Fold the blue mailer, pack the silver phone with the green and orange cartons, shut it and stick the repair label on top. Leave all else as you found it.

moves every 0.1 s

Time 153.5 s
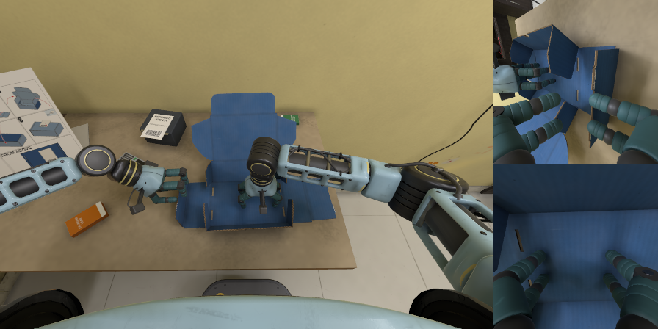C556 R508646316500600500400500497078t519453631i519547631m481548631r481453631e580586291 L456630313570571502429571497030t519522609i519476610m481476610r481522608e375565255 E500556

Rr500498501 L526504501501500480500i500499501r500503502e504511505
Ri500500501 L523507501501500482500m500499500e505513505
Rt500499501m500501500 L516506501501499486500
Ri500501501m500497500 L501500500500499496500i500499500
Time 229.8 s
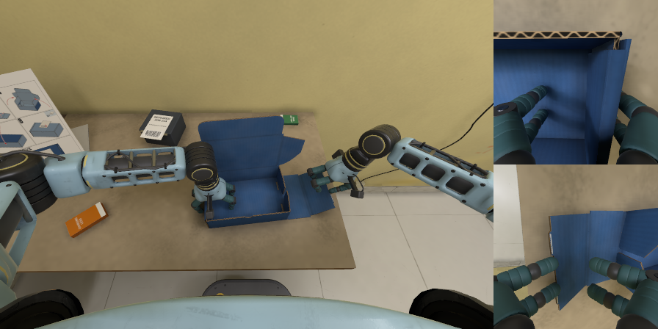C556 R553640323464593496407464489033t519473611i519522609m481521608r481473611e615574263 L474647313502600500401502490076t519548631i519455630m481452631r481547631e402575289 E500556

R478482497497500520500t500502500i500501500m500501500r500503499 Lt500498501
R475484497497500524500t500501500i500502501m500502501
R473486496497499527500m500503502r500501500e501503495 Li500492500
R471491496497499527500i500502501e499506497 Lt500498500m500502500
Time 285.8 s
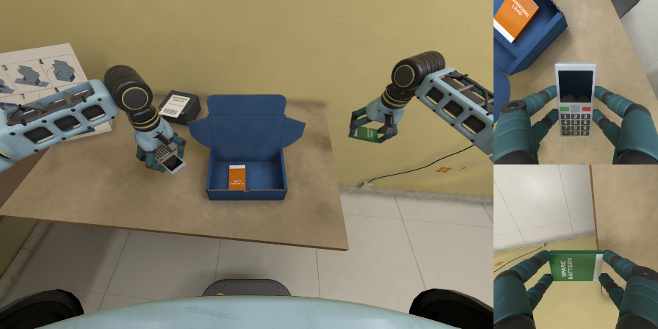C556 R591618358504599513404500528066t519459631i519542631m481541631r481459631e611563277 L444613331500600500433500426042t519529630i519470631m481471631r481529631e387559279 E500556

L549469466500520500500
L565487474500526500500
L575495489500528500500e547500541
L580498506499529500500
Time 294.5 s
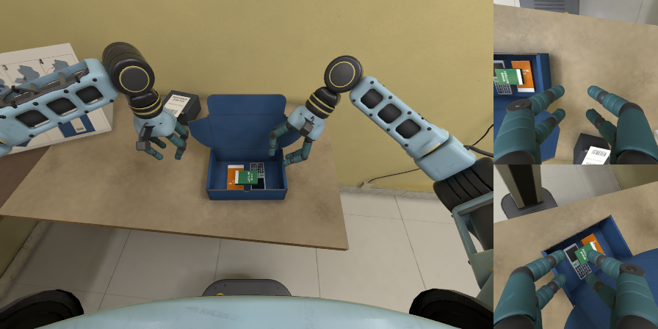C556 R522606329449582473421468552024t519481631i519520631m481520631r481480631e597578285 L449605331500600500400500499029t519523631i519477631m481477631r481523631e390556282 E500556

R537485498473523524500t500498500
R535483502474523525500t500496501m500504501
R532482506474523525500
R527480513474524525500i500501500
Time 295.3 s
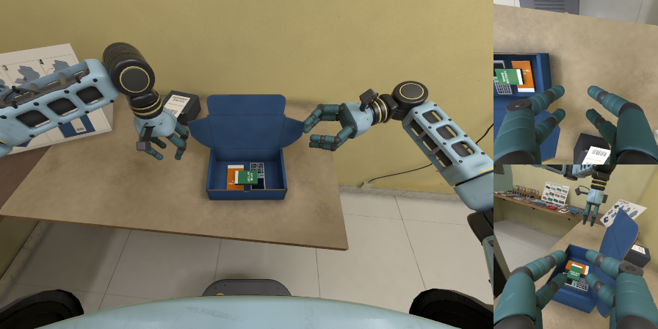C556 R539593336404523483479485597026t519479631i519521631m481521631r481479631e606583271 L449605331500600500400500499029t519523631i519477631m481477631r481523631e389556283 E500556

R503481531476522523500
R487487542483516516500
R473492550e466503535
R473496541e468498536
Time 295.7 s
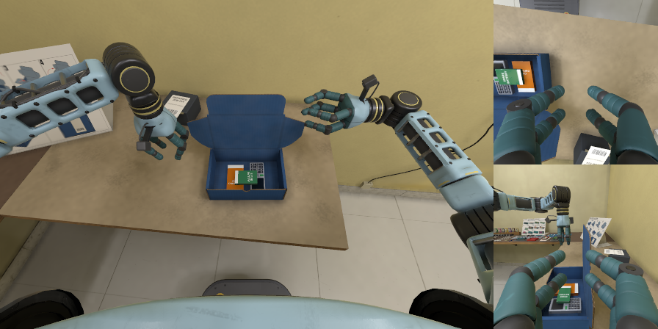C556 R537588350400501499499504600026t519479631i519521631m481521631r481479631e601586274 L448605331500600500400500499029t519523631i519477631m481477631r481523631e389556283 E500556

R481498523e481497522
Re493499508
R499499500500501500500
hold
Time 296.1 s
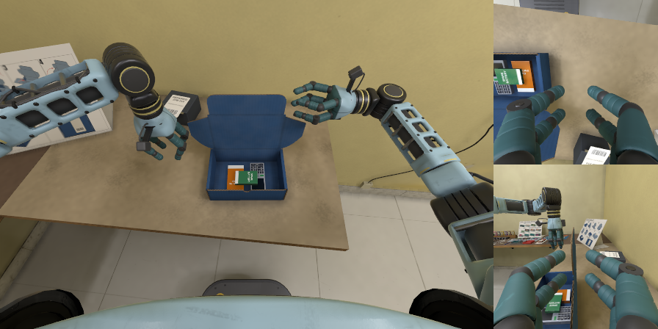C556 R532588355400501500500505600026t519479631i519521631m481521631r481479631e597586279 L449606331500600500400500499029t519523631i519477631m481477631r481523631e390556282 E500556

hold
hold
R487500498502500500500t500502499i500496499m500496499r500504499
R476499496504500500500t500507498i500489497m500489497r500511497
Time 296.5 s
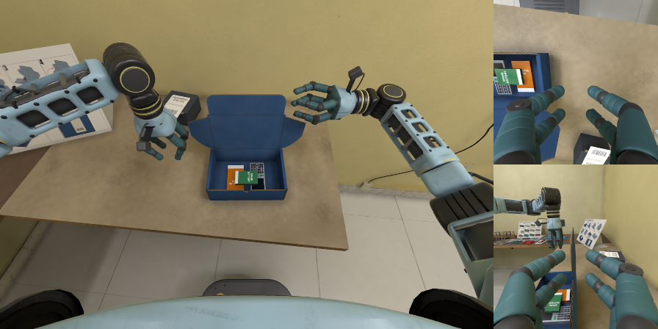C556 R532588356400501500500505600025t519479631i519521631m481521631r481480631e596586279 L449606331500600500400500499029t519523631i519477631m481477631r481523631e390556282 E500556

R468499495t500505500i500495500m500495500r500505500
R468499497i500497501m500497501r500503501
R475499498t500502501i500498501m500498501r500502501
R483499499t500504501i500496501m500497501r500504501
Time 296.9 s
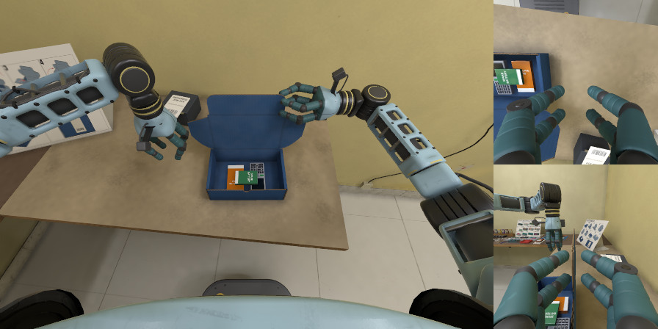C556 R522588355400501500500502600014t519484631i519515631m481515631r481486631e593588280 L449606331500600500400500499029t519523631i519477631m481477631r481523631e390556282 E500556

R491499499t500504500i500495500m500496500r500505500
R496499498502500500500t500505500i500495500m500496500r500505500
R499500495511500501500t500505500i500495500m500495500r500506500
R500501492522500501500t500505500i500495500m500495500r500505500e502504495
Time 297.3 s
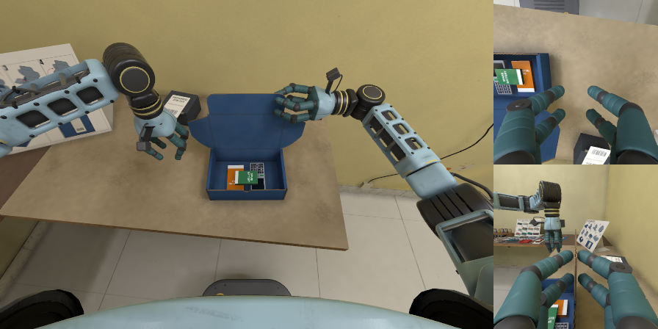C556 R519588355400500500500499600003t519490631i519509631m481510631r481491631e593589280 L449606331500600500400500499029t519523631i519477631m481477631r481523631e390556282 E500556

R500503488534500500500t500505500i500499500m500495500r500501500
R500505485543500500500t500502499i500496498m500498499r500504498
R500508484549500500500t500510495i500480490m500484492r500520490
R499511484553500500500t500518488i500466478m500472481r500535478
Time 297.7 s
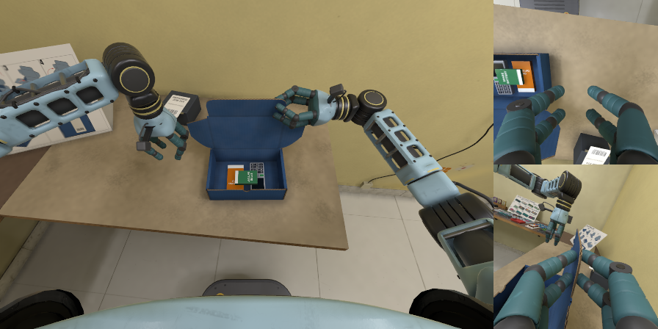C556 R519589351400500500500457590000t519495630i519512632m481505630r481489632e594592277 L449605331500600500400500499029t519523631i519477631m481477631r481523631e390556283 E500556

R500514486555500500500t500522485i500459469m500467474r500541469e497514488
R500517488555500499500t500519487
R500519491554499499500r500539471
R500520493551499499500r500537472
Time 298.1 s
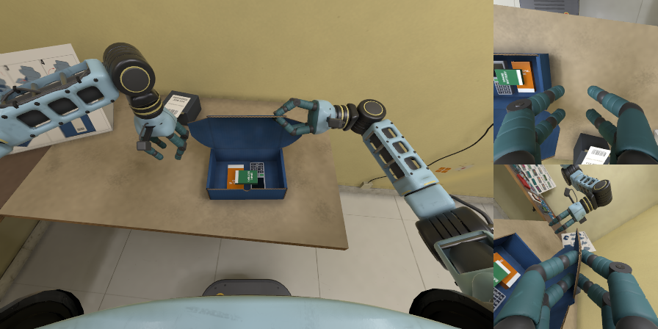C556 R519592347400500501501412548000t519498628i519510632m481505630r481493631e593596273 L449606332500600500400500499029t519523631i519477631m481477631r481523631e390556283 E500556

R500519496545499499500i500460470
R500517497537500499500i500460471r500535474
R500513498524500499500
R500508499510500499500t500515491i500469480m500472481r500527482
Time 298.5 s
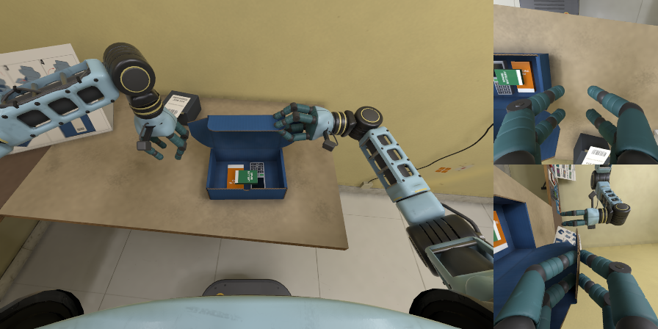C556 R519596346400500501501400504000t519497629i519509631m481507630r481495631e590600271 L449606332500600500400500499029t519523631i519477631m481477631r481523631e390556283 E500556

R500501500492500499500t500505497i500489495m500489495r500510495
R500495501478500499500t500499500i500502500m500501500r500498500e506493504 L500499500501501500500t500499500i500501500m500501500r500499500
R500491501470499499500t500497500i500504500m500502500r500496500e508491505 L500492500501506499500t500494498i500508498m500508498r500492498
R500490501468499500500t500499500i500501500m500499500r500498500e508490506 L500484499502513498500t500497500i500502500m500503500r500497500
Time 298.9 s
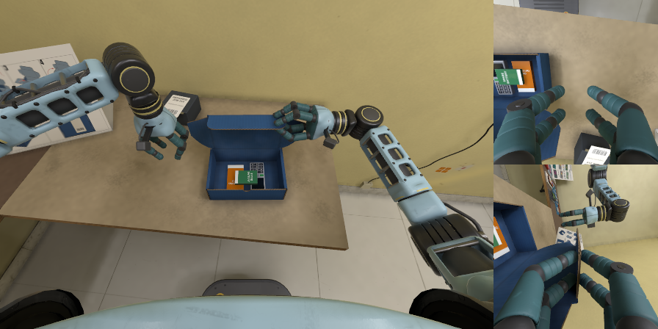C556 R519595346400500500500402518002t519495629i519513632m481510631r481493631e591599271 L448605331500600501400500501026t519522631i519479631m481479631r481521631e389556283 E500556

R502491501471500500500t500498500i500501499m500501499r500497500 L499480499503518496500t500494498i500510497m500510497r500491497
R506492502475500500500t500490501i500506499m500508500r500489500 L499480499504522496500t500501501i500498501m500498501r500501501
R515495501482500500500t500486501i500510498m500514499r500486500 L500482500504523495500i500498501r500502501
R525496501t500492502i500505499m500506500r500493500 L501482500504524496500
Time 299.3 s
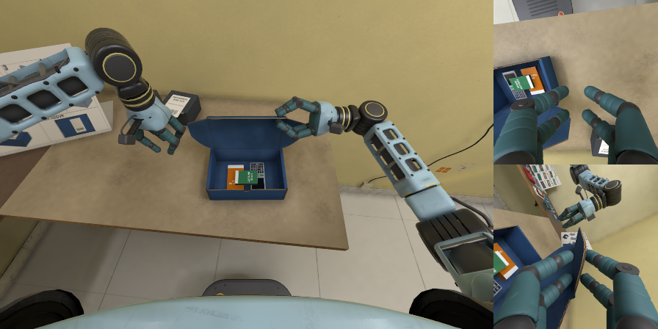C556 R521593347400500500500412547017t519487629i519519631m481516631r481485631e594596272 L449599331505600504403504524021t519519631i519482631m481482631r481518630e388554281 E500556

R534498500495500500500t500493501i500504499m500505500r500495500 L501483502503523496500
R539498499500499499500t500497501i500499500m500500501 L501483504503524496500m500499500
R533497499510493496500i500498500 L502485506503524495500
R524494500521485492500 L503486508504524495500
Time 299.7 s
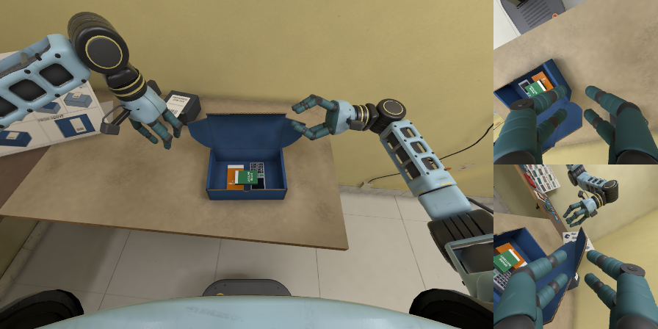C556 R533592347400501499498412548025t519481631i519522631m481520631r481480631e597594271 L449593333511599505413507550023t519520631i519480631m481480631r481520631e387553280 E500556

R514493501529479489500 L504488510504523495500e502495503
R509492501533476487500e486470539 L504490512504523495500
R507492500534475486500e485467537 L504492513504523496500
R507491500535474486500e484465534 L504494514504524496500
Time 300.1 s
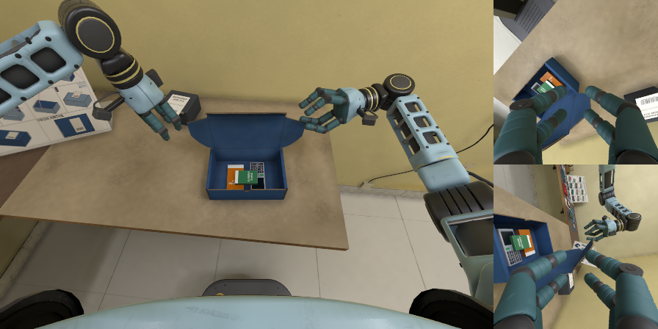C556 R537590347404518478478403512024t519480631i519520631m481520631r481480631e593585282 L451590337518598505430509571024t519520631i519480631m481480631r481520631e388551280 E500556

R507492500535475486500e486467530 L505496514504524495500
R507492502535475486500 L506498514504524495500
R506493504535475485500e490466522 L505499515505523495500
R505493505535475485500e493466518 L506500515505523496500
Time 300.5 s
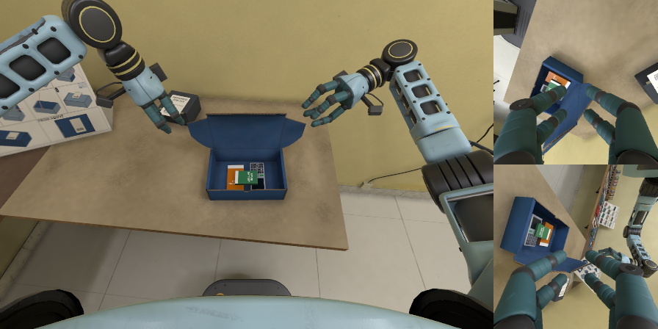C556 R540589347418544464467412466024t519480631i519520631m481520631r481480631e589575291 L453589342525597503453509588024t519520631i519480631m481480631r481520631e390552283 E500556

R503495506535475485500e497467514 L505500515504523496500
R501496507534475486500e499470509 L506500515504523495500
R500498507534475486500 L506500515504523495500
R498499507535475486500 L506500515504523495500
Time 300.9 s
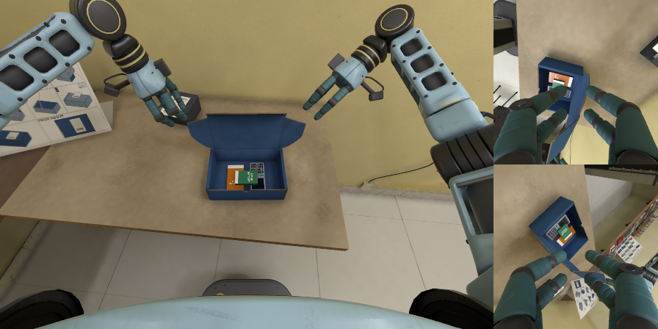C556 R541588350438570466470439427024t519480631i519520631m481520631r481480631e589565294 L454589347531595499479508597024t519520631i519480631m481480631r481520631e394553287 E500556

R497499507535476487500 L507501519504521496500
R496500507535476487500 L509501522504517497500
R496500508534476487500 L508501518503511498500
R496502508531478488500
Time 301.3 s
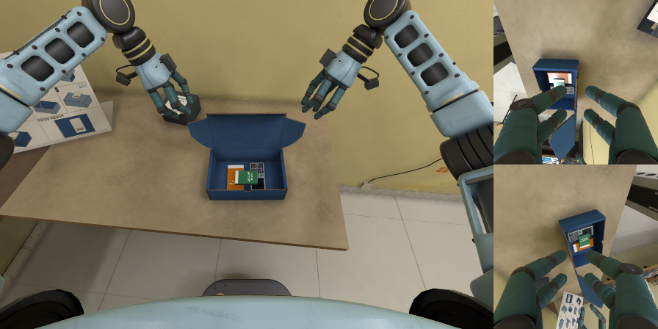C556 R540589353457589484488477403024t519480631i519520631m481520631r481480631e591563294 L457589354534594495501505600024t519520631i519480631m481480631r481520631e400553291 E500556

R496501505522484491500
hold
hold
hold
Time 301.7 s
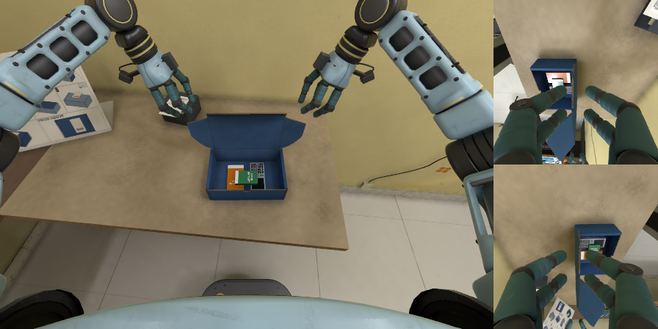C556 R540590355466594496501496400024t519480631i519520631m481520631r481480631e593562293 L458589355534594496502504600024t519520631i519480631m481480631r481520631e401553292 E500556

hold
R495512494503501501500t500502499i500497499m500496498r500504499 L504512494504500500500t500499500i500501500m500501500r500499500
R490524490506501501500t500506498i500490497m500489496r500510497 L508524490506499500500t500496500i500504500m500504500r500496500
R487533490506501500500t500503499i500495498m500494498r500505498 L511533490506500500500t500493498i500510497m500510497r500490497
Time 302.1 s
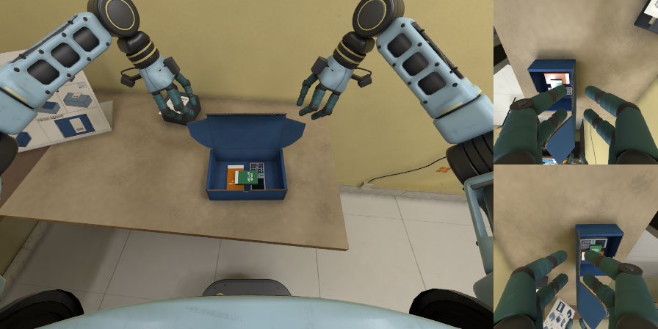C556 R538593354466594499500499400019t519482630i519517630m481516630r481483630e594564291 L458593354534594499502501600021t519519631i519481631m481481631r481519631e399555290 E500556

R487534494t500510497i500485494m500484494r500515494 L512534494t500495500i500505500m500504500r500496500
R489530498t500501502i500500502m500500502r500501502 L511530498t500495500i500504500m500504500r500496500
R491525500t500501502i500501503m500501503 L509525500i500502501m500502501r500498501
R494517499t500500503i500508504m500508504r500492504 L506517499t500496501i500504501m500503501r500497501
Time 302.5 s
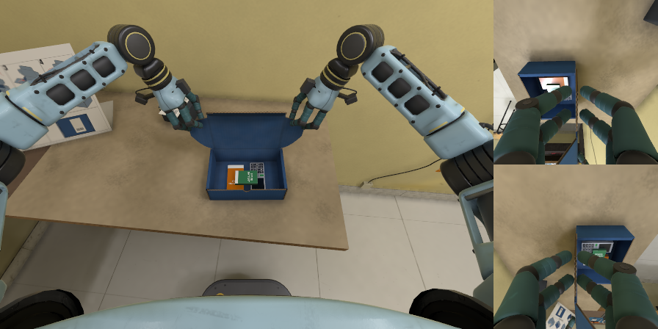C556 R534603353466594502500502400009t519487630i519511629m481510629r481489630e594569290 L462603353534594501502498600009t519513631i519487631m481487631r481513631e399560290 E500556

R496510499t500504501 L504510498t500495500i500504500m500504500r500496500
R498504498t500505500 Lt500495500i500505500m500504500r500495500
R499501498501502500500t500506500 L501501498501498500500t500494500i500505500m500505500r500495500
R500500496501509501500t500505499i500499499m500498499r500502499e506499496 L501500496500490500500t500499500i500503500m500504500r500495500
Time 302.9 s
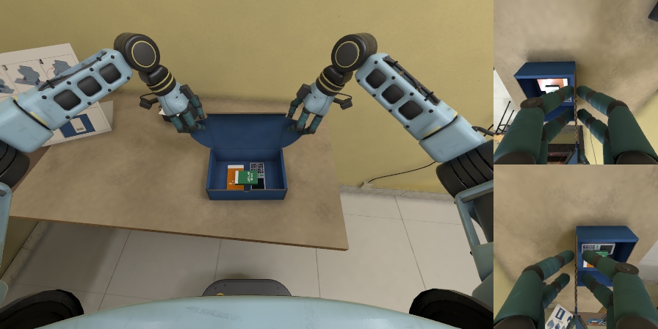C556 R533606353466594502500502400009t519492631i519516631m481515631r481484631e594571290 L463606353534594502501498600000t519508631i519491632m481491631r481509631e399561290 E500556

R500500493500519501500t500508496i500487495m500487495r500514495 L501500493500481500500i500500499m500505500r500501500
R499500489500530501500t500515491i500474488m500474487r500527487 L502501489500470499500t500492496i500511494m500510495r500490495
R497500486500538501500t500521486i500465479m500466478r500535478 L503501486500461499500t500481490i500525486m500524486r500477486
R495499485500544501500t500521486i500468479m500469479 L505501484500455498500t500473483i500535475m500534474r500465474
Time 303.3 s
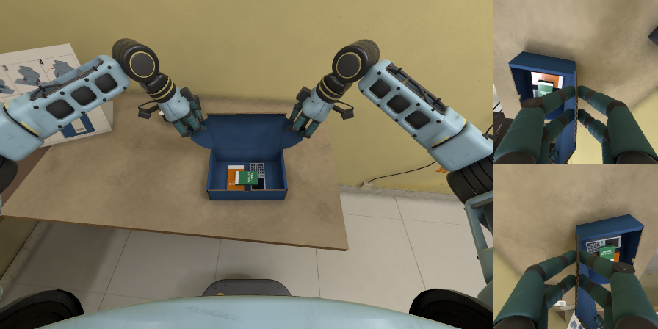C556 R533607351468594512471503404000t519496629i519509629m481508629r481495628e598572286 L464606350532594512473497596000t518507631i519493630m481493631r481507630e395561286 E500556

R492500484500547502500t500521486 L508500484500451498500t500473483i500535474m500535473r500465474e491499492
R490500485500550502500i500470480 L510500485500450498500e497497498
R488500487500550502500 L512501487500449498500
R486500489500551502500 L514501489499449498500
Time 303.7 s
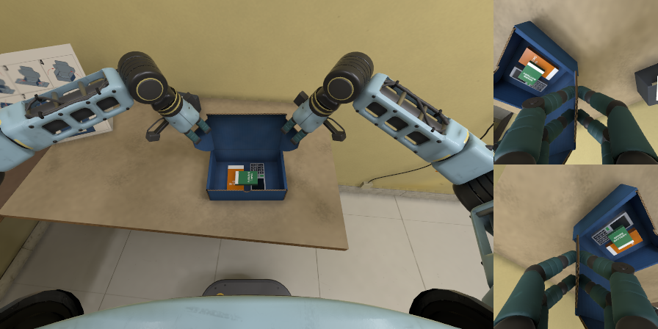C556 R530607347478593528425502434000t519496629i519509629m481507629r481495628e600574284 L466606346522593528426497567000t518506631i519494630m481493631r481506630e393561285 E500556

R485500491500550502500 L516501491500449498500i500534475
R485500493500546502500 L515501493500453498500
R486500496500541502500 L514501496500458498500
R487500497500533501500 L512501498500466498500
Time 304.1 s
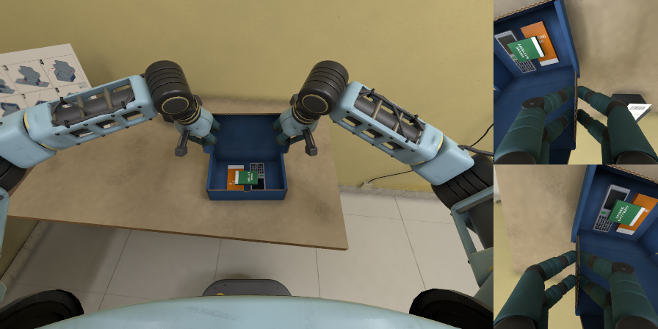C556 R526607345494593536402501481000t519496629i519509629m481507629r481495628e593576288 L470606344506593536402499518000t518506631i519494630m481493630r481506630e399562290 E500556

R490501497501526501500 L510501498501474499500
R493503493506516501500 L506504493506484499500
R496506487513508501500 L503507487513492499500
R498510480520502500500 L501511480520497500500
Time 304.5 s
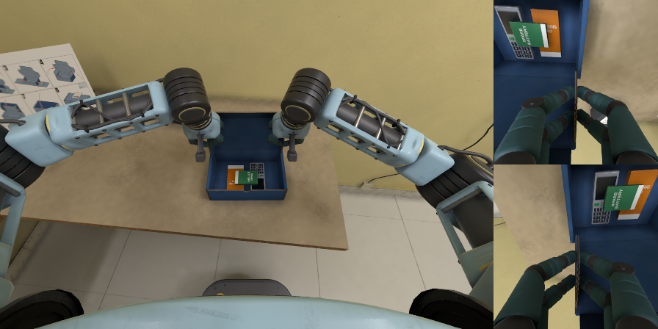C556 R524607343502591542400499505000t519496629i519509629m481507629r481494628e590578289 L472607342498591542400500495000t518506631i519494630m481493630r481506630e402563292 E500556

R499515476526500500500 L501516476526500500500
R499519474529499500500 L500520474529500500500e489516487
R499523473531499500500 L500523474531500500500
R499526475532499500500 L501526476532500500500
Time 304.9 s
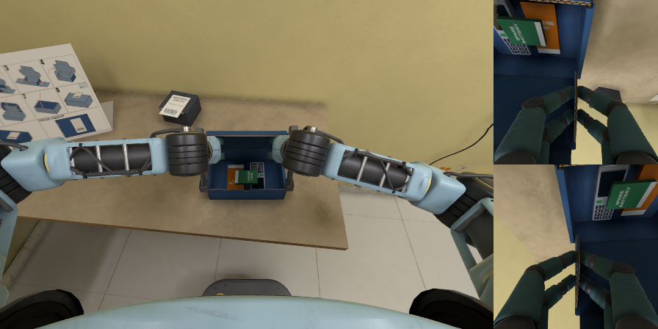C556 R524612336502573568400498505000t519496629i519509629m481507629r481495628e597583282 L472612336497573568400502494000t518506631i519494630m481493630r481506630e398568289 E500556

R499528477532500500500e509519476 L501528478532500500500
R499528480531500500500 L501529480531501500500
R499528483529499500500 L501528483529501500500
R500527486526499499500 L501527486527501501500
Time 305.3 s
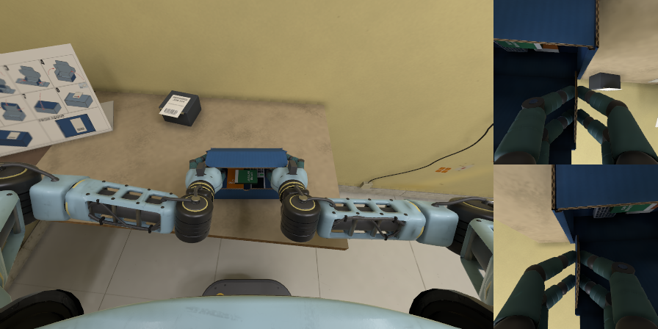C556 R524620330502544590400496504000t519496629i519509629m481507629r481495628e599590274 L473620330497544590400504495000t518506631i519494630m481494630r481506630e400578285 E500556

R499524489522499499500t500516491i500476486m500477486r500521487 L501524489523500501500
R499517492515499499500t500506497i500491496m500492496r500508496 L501516492516500501500
Rt500499500i500501500m500501500r500499500
Rt500497500i500503500m500503500r500497500
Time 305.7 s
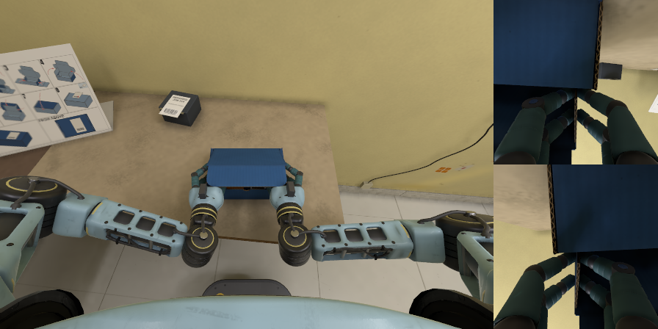C556 R524625327501524597400495503000t519495629i519510629m481508629r481493628e597594270 L473625327497524597400505496000t518506631i519494630m481494630r481506630e404585283 E500556

Rt500496500i500505500m500505500r500496500
hold
Ri500501500m500501500
Rt500500499i500497500 Lm500535472
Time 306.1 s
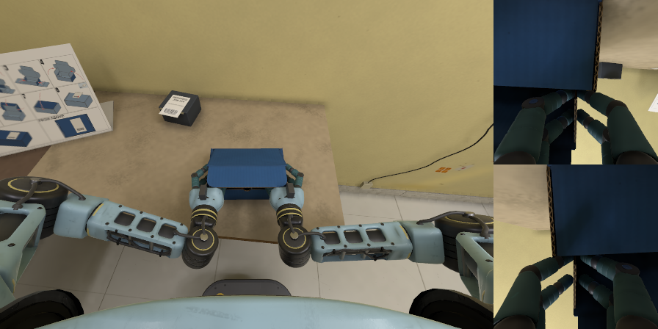C556 R524626327501524597400496502008t519490630i519514629m481512629r481489628e597594270 L473625326497524597400505496000t518506631i519494630m481494630r481506630e404585283 E500556

L500501500
hold
R500500498t500501499
R500499495t500502499
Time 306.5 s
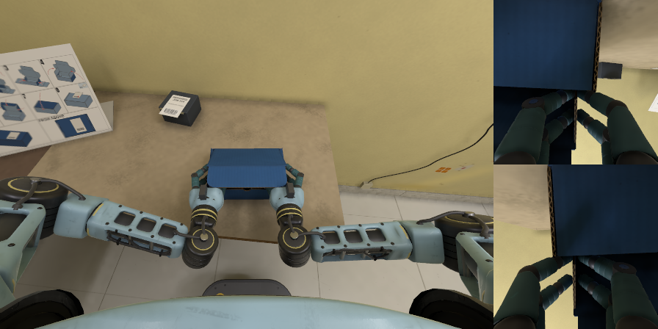C556 R524626327501524597400496502005t519490629i519511629m481511629r481489628e597594270 L473625327497524597400505496000t518506631i519494630m481494630r481506630e404585283 E500556

R500498491
R500496483
R500494477
R500492470t500503500r500502500
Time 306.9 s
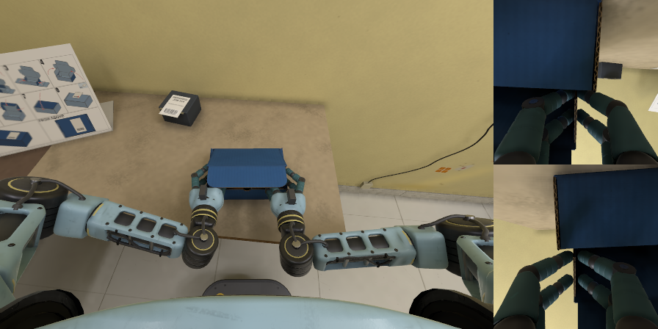C556 R524624322501525597400496502005t519490629i519511629m481511629r481489628e598595269 L473625327497524597400505496000t518506631i519494630m481494630r481506630e404585283 E500556

R502492468499501499500t500493501i500507501m500507501r500495501
R510495476491502494500t500482501i500515501m500515502r500486502e506497496
R521498487482503487500t500482502i500515502m500515502r500485503e511489500
R529500496475503481500i500512501m500511501r500488502e514483504
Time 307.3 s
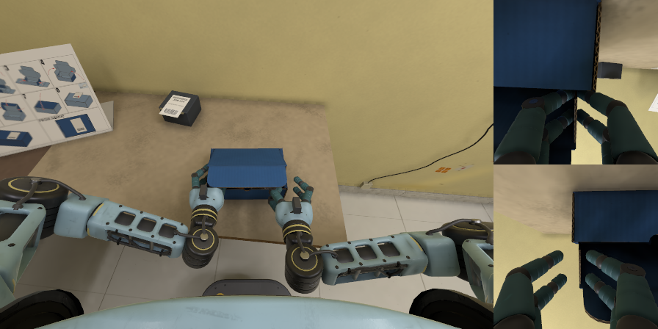C556 R528623314505536593400505504033t519475631i519523631m481523631r481477631e600595267 L473626327497524597400504496000t518506631i519494630m481494630r481506630e404585283 E500556

R532501499472503479500m500506501r500493501e513483506
R532500502471503478500e509483509 Li500534476
R533499506471503479500m500502500
R536494517470500485500
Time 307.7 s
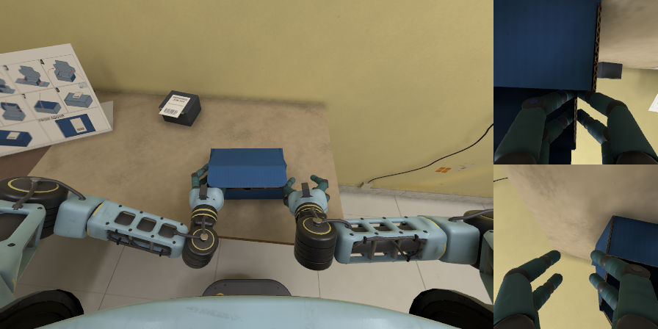C556 R539624315520561577404529501039t519472631i519527631m481527631r481473631e604589269 L473625327497524597400504496000t518506631i519494630m481493630r481506630e404585283 E500556

R539489530469498494500r500499500
R540484542469497502500
R535478546470497507500
R515466534472502513500
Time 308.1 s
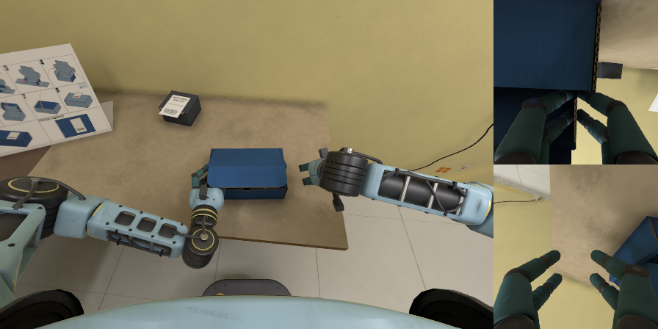C556 R551620328517584552405527488039t519472631i519528631m481528631r481472631e611576269 L473625327497524597400504496000t518506631i519494630m481494630r481506630e404585283 E500556

R492456516472509517500
R472451501473513519500
R460454494473514518500e471490540
R449464491475510513500e464483545
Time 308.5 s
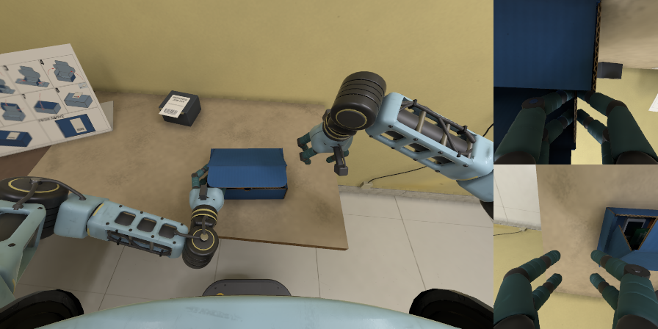C556 R543605329503597523400504496039t519472631i519528631m481528631r481472631e607572278 L473626327497524597400504496000t518506631i519494630m481493630r481506630e404585283 E500556

R439475490478506507500e456475549
R431485490480502502500e448470549
R427493490481501500500e442467545
R427499490482501499500e437473538
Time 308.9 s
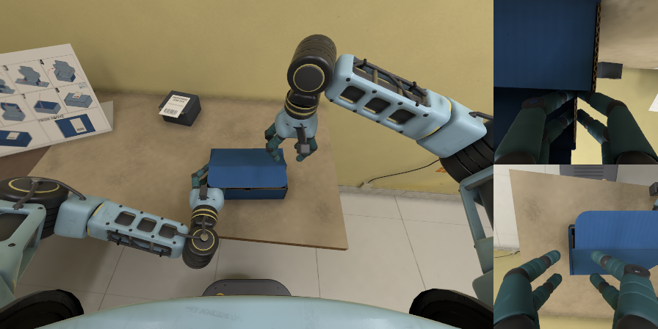C556 R520600326500600499400500499039t519472631i519528631m481528631r481472631e591563294 L473625326497524597400504496000t518506631i519494630m481493630r481506630e404585283 E500556

R429506491483500499500e436485529
R440516492488500500500
R454526494
R470530496
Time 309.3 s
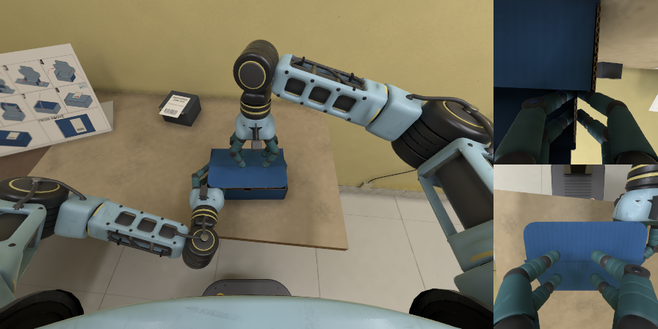C556 R502605323500599485400500499039t519472631i519528631m481528631r481472631e573560302 L473626326497524597400504496000t518506631i519494630m481493630r481506630e404585283 E500556

R483527497 Lm500536471
R492518498
R497509498
hold
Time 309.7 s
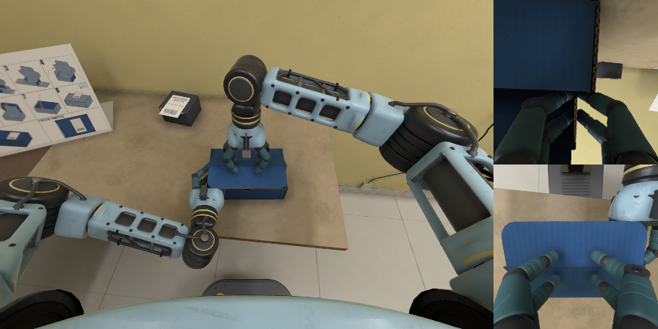C556 R498610323500599486400500499040t519471631i519528631m481528631r481472631e569563302 L473626327497524597400504496000t518506631i519494630m481493630r481506630e404585283 E500556

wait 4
L499500500
hold
Rt500502500
hold
hold
Lt500486493i500519490m500521488r500481490
Lt501500500i500500499m500501500r500501500
Lt500502500i500498500m500498500r500502500
Lt500504500i500496500m500496500r500504500
